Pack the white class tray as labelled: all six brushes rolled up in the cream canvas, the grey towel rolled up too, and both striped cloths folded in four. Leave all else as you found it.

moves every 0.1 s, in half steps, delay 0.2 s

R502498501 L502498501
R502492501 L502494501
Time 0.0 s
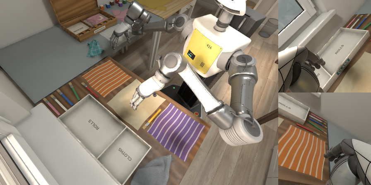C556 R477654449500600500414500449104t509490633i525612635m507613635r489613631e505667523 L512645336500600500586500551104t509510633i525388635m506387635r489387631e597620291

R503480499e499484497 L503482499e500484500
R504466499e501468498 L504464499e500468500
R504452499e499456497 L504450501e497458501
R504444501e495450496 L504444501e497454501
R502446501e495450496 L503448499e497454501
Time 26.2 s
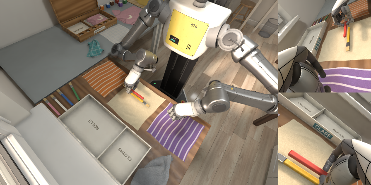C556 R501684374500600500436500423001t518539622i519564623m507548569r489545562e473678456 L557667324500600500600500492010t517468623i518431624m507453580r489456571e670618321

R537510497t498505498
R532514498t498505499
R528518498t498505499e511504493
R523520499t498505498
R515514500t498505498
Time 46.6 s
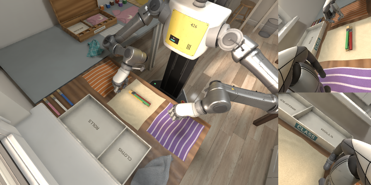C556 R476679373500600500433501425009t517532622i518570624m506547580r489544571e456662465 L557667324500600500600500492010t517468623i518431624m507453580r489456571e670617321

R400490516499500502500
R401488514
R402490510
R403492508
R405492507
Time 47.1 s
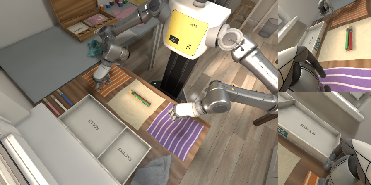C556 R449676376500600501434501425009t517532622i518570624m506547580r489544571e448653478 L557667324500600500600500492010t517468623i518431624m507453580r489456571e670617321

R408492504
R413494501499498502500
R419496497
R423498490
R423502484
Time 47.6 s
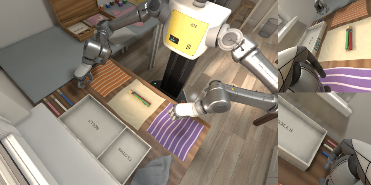C556 R424675376500600501435501424009t517532622i518570624m506547580r489544571e445646482 L557667324500600500600500492010t517468623i518431624m507453580r489456571e670617321

R419508478e493484468
R416514473e495484458
R420518468
R424520467
R439524474
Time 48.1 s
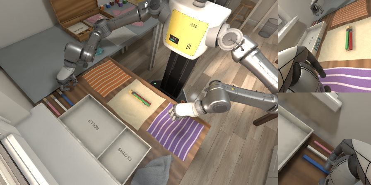C556 R401678370500600501435501424010t517532622i518570624m506547580r489544571e443642473 L557667324500600500600500492010t517468623i518431624m507453580r489456571e670617321

R458524480
R478522489
R493522496
R500522500
R504524501
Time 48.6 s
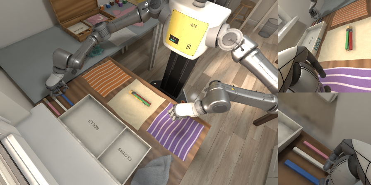C556 R390685365500600501435501424010t517532622i518570624m506547580r489544571e444642465 L557667324500600500600500492010t517468623i518431624m507453580r489456571e670617321

R504526501
R502526501
R502520501
hold
hold
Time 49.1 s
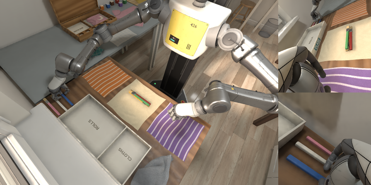C556 R391692365500600501435500424010t517532622i518570624m506547580r489544571e446645464 L557667324500600500600500492010t517468623i518431624m507453580r489456571e670617321

hold
hold
R501502503
R501506503
R502508501
R500508500
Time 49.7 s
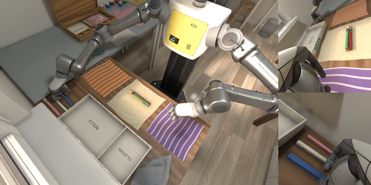C556 R391693365500600501435500424010t517532622i518570624m506547580r489544571e446646464 L557667324500600500600500492010t517468623i518431624m507453580r489456571e670617321

R500508500
R502508501498500499500
hold
hold
hold
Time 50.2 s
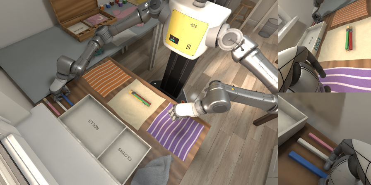C556 R391695365500600500434500424009t517532622i518569624m506547580r489544571e446647464 L557667324500600500600500492010t517468623i518431624m507453580r489456571e670617321

hold
hold
Ri500499500
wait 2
Rt501504500i500497500
Rt501505500i500495500
Rt501505500
R501500503t501505500i501495500
Rt501505500i501495500
Rt500501500i500499500
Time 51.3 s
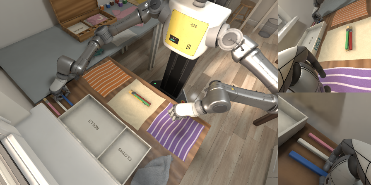C556 R391695364500600500435500424002t518538622i519565624m506546580r489544571e446647464 L557667324500600500600500492010t517468623i518431624m507453580r489456571e670617321

Rt500503498i500496498m500501499r500500499
Rt500505498i500495497m500500496r500500497
Ri501494498
Ri501495498m500500497r500500497
Rm500500497r500500497
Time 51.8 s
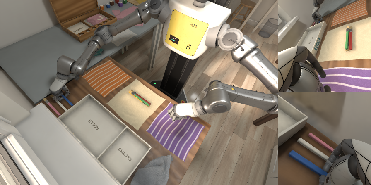C556 R391695364500600500435500424000t518539622i519564623m507547576r489544569e446647464 L557667324500600500600500492010t517468623i518431624m507453580r489456571e670617321

Rt500505498m500500497r500500497
Rm500500497r500500497
R502496501m500500497r500501497
R502490501
R501484503m500501498r500501498
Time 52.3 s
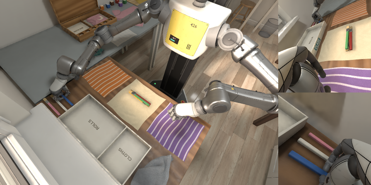C556 R391695365500600500434500424000t518539622i519564623m507547572r489544564e446647464 L557667324500600500600500492010t517468623i518431624m507453580r489456571e670617321

R501478503
R501476503
R501474503
R504470506
R513462513
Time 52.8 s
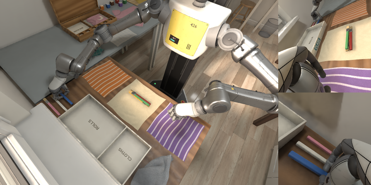C556 R391690365500600500435500424001t518539622i519564623m507548570r489545562e445645464 L557667324500600500600500492010t517468623i518431624m507453580r489456571e670617321

R526456523
R540450534e489488541
R548454541e489486547
R552466542
R552478536
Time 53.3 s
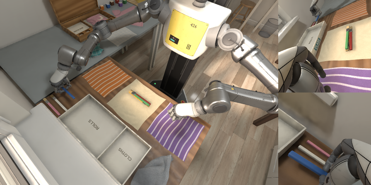C556 R399679371499600500434499424001t518539622i519564623m507548570r489545562e443642475 L557667324500600500600500492010t517468623i518431624m507453580r489456571e670617321

R553492530
R560500523
R568500518
R578502513
R585504509
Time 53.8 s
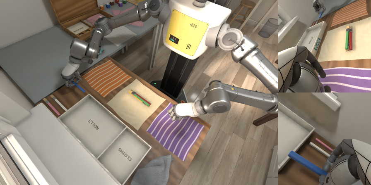C556 R414676378499600499434499425001t518539622i519564623m507548570r489545562e444644485 L557667324500600500600500492010t517468623i518431624m507453580r489456571e670617321

R589504504
R595504499
R600504497
R603506493e511524472
R606508492
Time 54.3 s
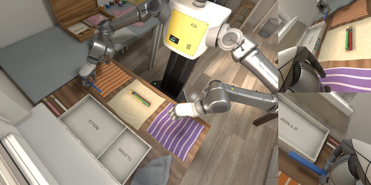C556 R439677379499600499434499425001t518539622i519564623m507548570r489545562e447651484 L557667324500600500600500492010t517468623i518431624m507453580r489456571e670617321

R604506490
R605506488
R603506487
R599506488
R594506488
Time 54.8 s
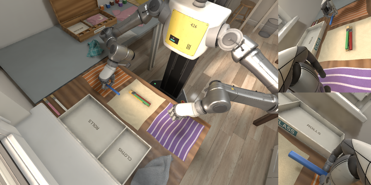C556 R467679376500600499434499425001t518539622i519564623m507548570r489545562e453660473 L557667324500600500600500492010t517468623i518431624m507453580r489456571e670617321

R590508489e529524442
R583508489
R575506490
R568508492
R563510495
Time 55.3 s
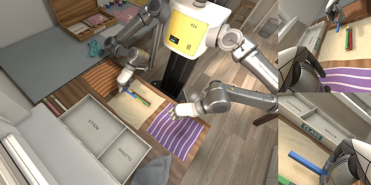C556 R490681373500600499434499425001t518539622i519564623m507548570r489545562e461667459 L557667324500600500600500492010t517468623i518431624m507453580r489456571e670618321

R558510498
R554510496
R549512497501498498500e524510472
R540512498e519508479
R530512499e517508487
